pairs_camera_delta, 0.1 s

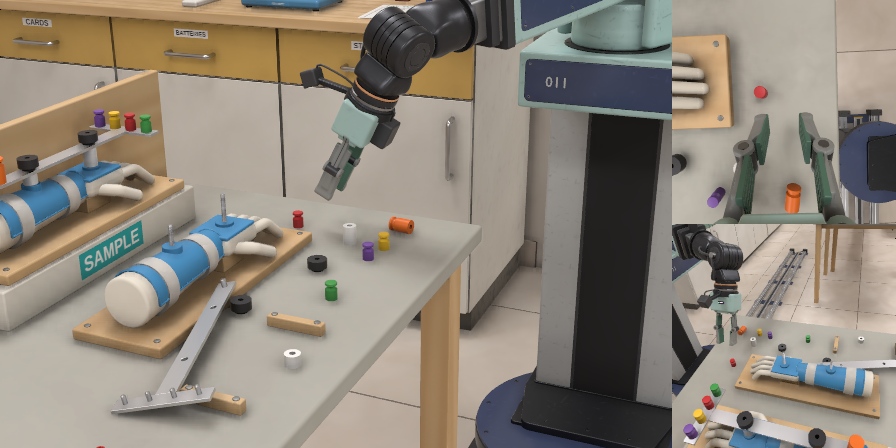R -4 -58 1419, -37 77 51, 44 -34 83, 30. Camera 516, -2 -93 -37

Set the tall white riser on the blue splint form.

position x=+8 y=+6 z=-21 rotation rx=-0.1 ry=-3.3 rz=-1.3 grip=-1
